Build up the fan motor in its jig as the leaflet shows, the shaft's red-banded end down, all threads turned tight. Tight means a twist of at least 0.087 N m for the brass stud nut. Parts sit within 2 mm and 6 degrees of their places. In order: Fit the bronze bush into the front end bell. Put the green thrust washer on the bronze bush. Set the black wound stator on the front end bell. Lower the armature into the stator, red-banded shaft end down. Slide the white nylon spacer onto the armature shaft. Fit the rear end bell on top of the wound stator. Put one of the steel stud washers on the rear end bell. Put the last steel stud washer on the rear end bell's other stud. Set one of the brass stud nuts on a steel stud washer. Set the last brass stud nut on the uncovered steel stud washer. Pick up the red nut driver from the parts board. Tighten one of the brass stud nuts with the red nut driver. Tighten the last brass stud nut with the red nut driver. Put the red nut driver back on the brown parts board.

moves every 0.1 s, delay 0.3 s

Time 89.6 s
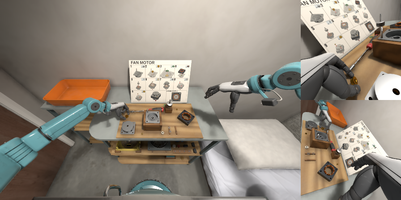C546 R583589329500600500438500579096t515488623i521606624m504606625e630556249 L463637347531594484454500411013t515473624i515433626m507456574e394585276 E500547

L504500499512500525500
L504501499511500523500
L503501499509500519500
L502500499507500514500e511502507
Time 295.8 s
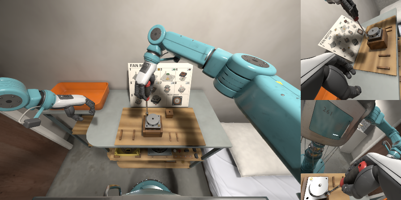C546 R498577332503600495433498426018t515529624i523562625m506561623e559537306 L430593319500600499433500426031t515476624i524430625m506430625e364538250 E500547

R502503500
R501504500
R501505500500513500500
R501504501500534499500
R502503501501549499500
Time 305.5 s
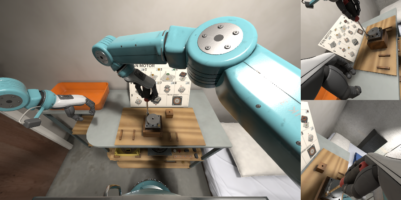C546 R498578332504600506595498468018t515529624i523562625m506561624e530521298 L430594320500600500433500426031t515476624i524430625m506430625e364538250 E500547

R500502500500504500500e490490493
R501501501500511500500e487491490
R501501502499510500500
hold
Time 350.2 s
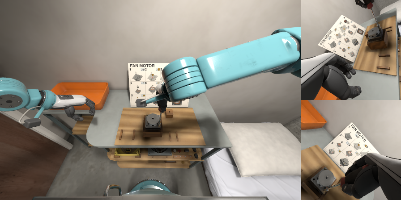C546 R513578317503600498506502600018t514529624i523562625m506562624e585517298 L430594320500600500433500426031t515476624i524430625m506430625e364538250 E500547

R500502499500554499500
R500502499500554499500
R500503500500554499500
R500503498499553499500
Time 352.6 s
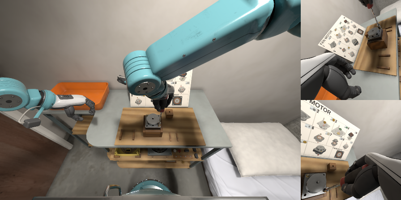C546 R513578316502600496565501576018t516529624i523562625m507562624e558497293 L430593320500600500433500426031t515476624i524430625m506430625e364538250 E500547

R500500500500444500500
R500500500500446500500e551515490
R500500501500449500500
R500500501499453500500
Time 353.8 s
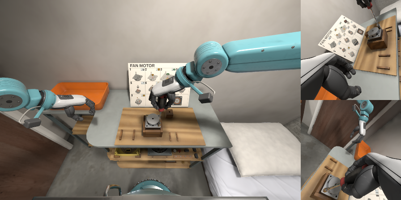C546 R513578317502600504401502517018t516529624i523562625m507562624e602515288 L430594320500600500433500426031t515476624i524430625m506430625e364538250 E500547

R499500499500448500500
R499499500501457500500
R499500500501476500500
R500500499
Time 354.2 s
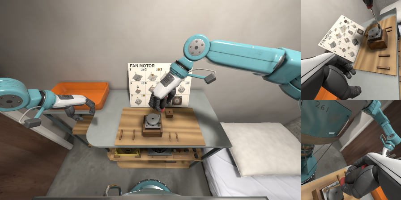C546 R513578317499600504415501448018t516529624i523562625m507562624e596533296 L430594320500600500433500426031t515476624i524430625m506430625e364538250 E500547

hold
hold
R499501501
R499503500
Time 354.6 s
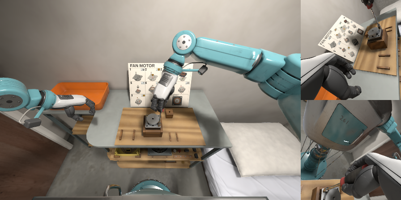C546 R513578316498600503434501425018t516529624i523562625m507562624e588536301 L430594320500600500433500426031t515476624i524430625m506430625e364538250 E500547

R499504500500508500500
R500504500500528499500
R501503501500546499500
R501502500501553500500
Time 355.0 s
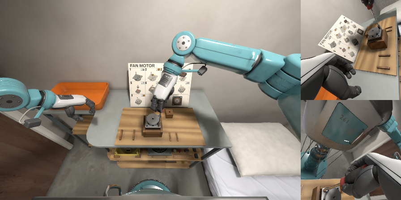C546 R512579316498600504433501426018t516529624i523562625m507562624e588536301 L430594320500600500433500426031t515476624i524430625m506430625e364538250 E500547

R501502500501554501500
R501503500500554501500
R501503500499553500500
R501503500499553500500
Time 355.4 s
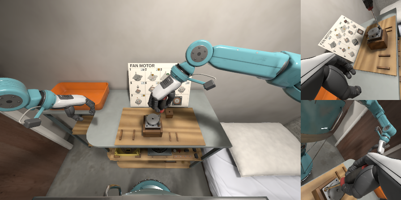C546 R513580317502600505402503481018t516529624i523562625m507562624e598534295 L430594320500600500433500426031t515476624i524430625m506430625e364538250 E500547

R500503500500554500500
R500502500500554500500
R501502501500554500500
R501503501500555499500
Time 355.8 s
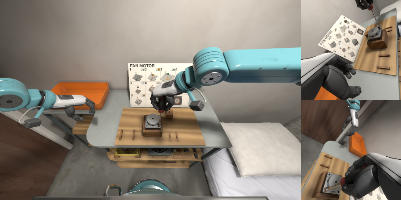C546 R513580317504600502416502555018t515529624i523562625m506562623e604526290 L430594320500600500433500426031t515476624i524430625m506430625e364538250 E500547

R500503500500555499500
R500503500500554499500
R501503500500554499500
R501503499500554498500
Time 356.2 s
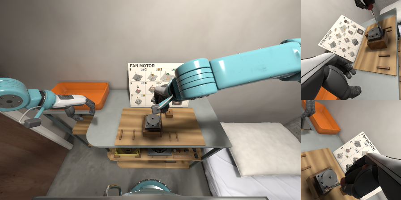C546 R513580317503600499479502598018t515529624i523562625m506562624e592522296 L430594320500600500433500426031t515476624i524430625m506430625e364538250 E500547

R501503499500554498500
R500503499500554499500
R500502499499554499500
R500502499499554499500
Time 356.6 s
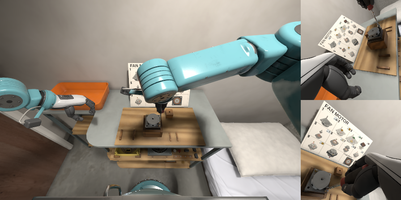C546 R513580317502600496554502584018t515529624i523561625m507562624e573522303 L430594320500600500433500426031t515476624i524430625m506430625e364538250 E500547

R500503497499553498500
R500503497499554498500
R500502499499555499500
R500500503502553501500
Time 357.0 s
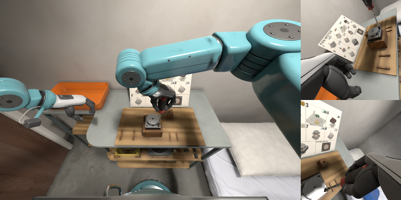C546 R513580316499600496597502522018t515529624i523561625m507562624e559522304 L430594320500600500433500426031t515476624i524430625m506430625e364538250 E500547

R499500505502532501500t505515496m499496499
hold
hold
hold
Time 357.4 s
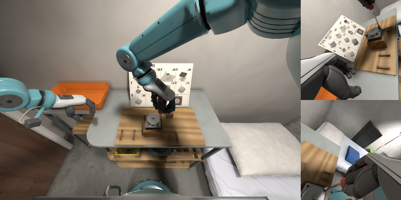C546 R513580316496600497589502454018t514529624i523561625m507562624e540497291 L430594320500600500433500426031t515476624i524430625m506430625e365538250 E500547

R499501500500508500500e488497492
R500501500500515500500e482496488
R500500500500514500500e487498492
R500500500499507500500
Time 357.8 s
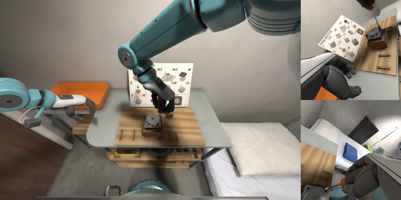C546 R513580316496600497586502449017t514529624i523561625m506561624e537496289 L430594320500600500433500426031t515476624i524430625m506430625e364538250 E500547

hold
hold
hold
R500500500500490500500e503499501
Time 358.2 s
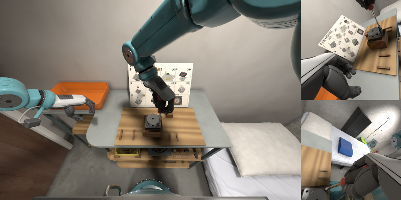C546 R513580316496600497577502436017t515529624i523561625m506561624e532495286 L430593320500600500433500426031t515476624i524430625m506430625e364538250 E500547

R500500500500482500500e507499503
R500500500500486500500
hold
hold
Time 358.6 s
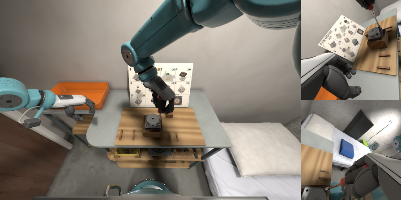C546 R513580316496600497583502444017t516529624i523562625m506561624e533495286 L430594320500600500433500426031t515476624i524430625m506430625e364538250 E500547

R500500500500495500500e504501503
R500500500500491500500e508501504
R500500500500493500500t500514496i499492497
hold
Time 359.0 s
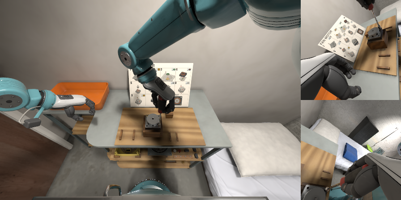C546 R513580316496600497587502452017t517529624i523562625m506561624e534495287 L430594320500600500433500426031t515476624i524430625m506430625e364538250 E500547

hold
hold
R500498500e504501502
R500497500e505501503
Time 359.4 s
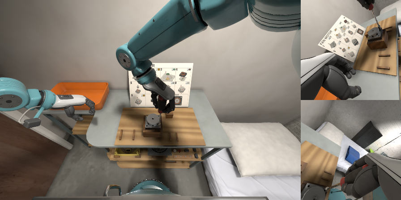C546 R513580316496600496591502459017t516529624i524562625m506561624e536495288 L430593320500600500433500426031t515476624i524430625m506430625e364538250 E500547

R500496500e507501504
R500495500e506501503
hold
hold
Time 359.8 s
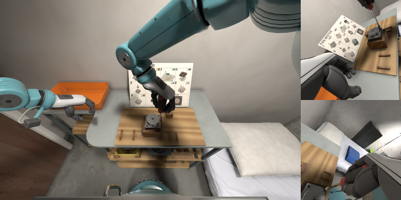C546 R513579316496600496591502459017t516529624i524562625m506561624e537495288 L430593320500600500433500426031t515476624i524430625m506430625e364538250 E500547

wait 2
R500499499
R501499499500496500500e504500502
R501500499500477500500e514503507
R501501500500456500500e525508514
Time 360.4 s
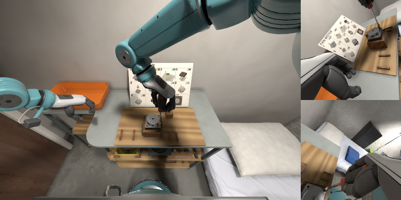C546 R513578316496600496591502459017t516529624i524562625m506561624e539495289 L430593319500600500433500426031t515476624i524430625m506430625e364538250 E500547

R500500501500445500500t500514496e533514518
R500499501500444500500e533510513
R500500501501444500500e531505507
R499499501501443501500
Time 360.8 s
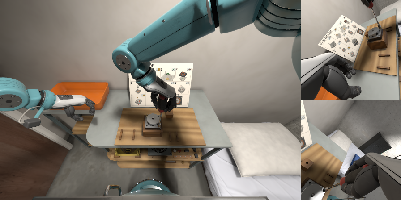C546 R513578316498600495599501490017t516529624i524562625m506561624e545497292 L430594319500600500433500426031t515476624i524430625m506430625e364538250 E500547

R499499501500443501500
R500499501500444500500e541496496
R500500500500444500500
R500500500500445500500e550505493
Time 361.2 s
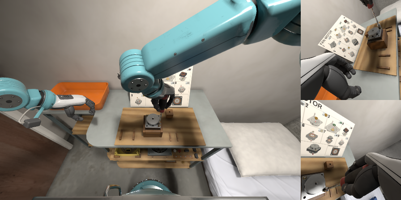C546 R513578316502600495574502567017t515529624i524562625m506561624e559499295 L430594320500600500433500426031t515476624i524430625m506430625e364538250 E500547

R500500500500451500500
R500499500501461500500
R500500500500478500500
R500500500500492500500
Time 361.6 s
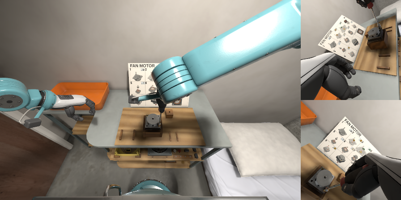C546 R513578316505600498502502600017t515529624i524562625m506561624e578500293 L430594320500600500433500426031t515476624i524430625m506430625e364538250 E500547

hold
hold
hold
R500503501
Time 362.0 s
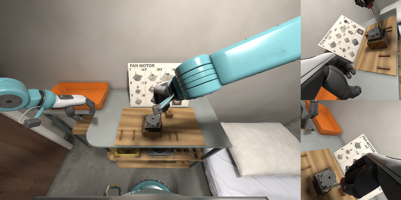C546 R513578316505600500465501594017t515529624i524562625m506561624e588503290 L430594320500600500433500426031t515476624i524430625m506430625e364538250 E500547

R499505501499504500500
R499506501499522500500
R500505500499541500500
R500504500500552500500
R500502500500554500500
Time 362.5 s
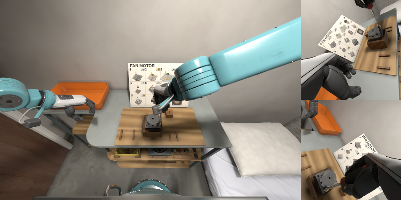C546 R513579317505600500467502595017t515529624i524561625m506561624e587503291 L430594320500600500433500426031t515476624i524430625m506430625e364538250 E500547

R500499500501554499500
R500501499500554499500
R500502499500554499500
R500503500500553500500
